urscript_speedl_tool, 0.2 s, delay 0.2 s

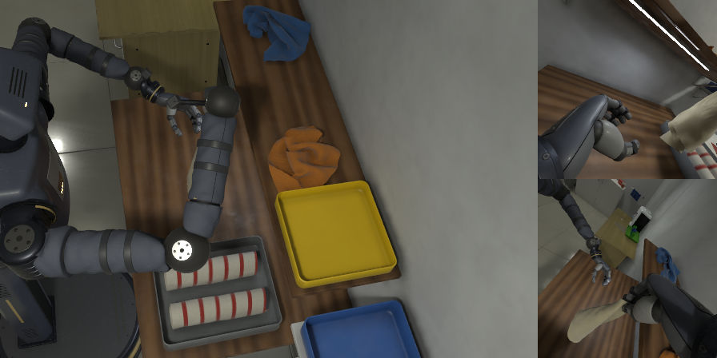R -3 1125 880, 0 100 0, -6 0 100, 0, tips 14 49 123, 22 55 127, 4 54 125, -12 46 119, -27 49 110. L -70 1408 1057, 34 38 -86, -93 0 -37, 40, tips 15 -19 124, 21 -74 125, 4 -74 125, -13 -75 122, -28 -77 109. Base. Camera 2424, 10 84 54, 99 -12 0

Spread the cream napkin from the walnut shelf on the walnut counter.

speedl(in_tool([0.000, 0.000, 0.000, 0.00, 0.00, 0.00]), a=5) # right
rq_move(255) # right
set_thumb([0.000, 0.000, 0.000]) # right
set_index([0.000, 0.000, 0.000]) # right
set_middle([0.000, 0.000, 0.000]) # right
set_ring([0.000, 0.000, 0.000]) # right
set_little([0.000, 0.000, 0.000]) # right
speedl(in_tool([0.000, 0.000, 0.000, 0.00, 0.00, 0.00]), a=5) # left
rq_move(149) # left
set_thumb([0.000, 0.000, 0.000]) # left
set_index([0.000, 0.000, 0.000]) # left
set_middle([0.000, 0.000, 0.000]) # left
set_ring([0.000, 0.000, 0.000]) # left
set_little([0.000, 0.000, 0.000]) # left
set_base([0.000, 0.000, 0.00])
